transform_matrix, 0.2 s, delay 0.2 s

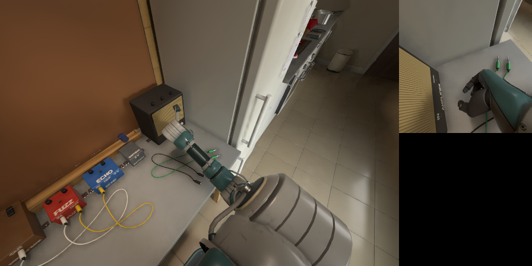R 549 -368 93, 70 1 -72, -43 -80 -42, 11, tips 15 29 124, 15 65 126, 7 44 74, -10 40 66, -22 39 59. Base. Head -46 47. Camera 110 -63 684, 47 -49 -74, -72 -69 0
matrix: 0.578 -0.425 0.697 0.549 -0.599 -0.801 0.008 -0.368 0.555 -0.422 -0.717 0.093; gripper: 0.011; thumb: 0.015 0.029 0.124; index: 0.015 0.065 0.126; middle: 0.007 0.044 0.074; ring: -0.010 0.040 0.066; little: -0.022 0.039 0.059
base: 0.000 0.000 0.000
head: -0.804 0.824

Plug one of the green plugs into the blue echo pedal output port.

matrix: 0.577 -0.426 0.697 0.549 -0.599 -0.801 0.006 -0.367 0.556 -0.421 -0.717 0.094; gripper: 0.010; thumb: 0.015 0.028 0.124; ring: -0.010 0.041 0.065; little: -0.021 0.039 0.059
base: 0.003 -0.002 -0.014
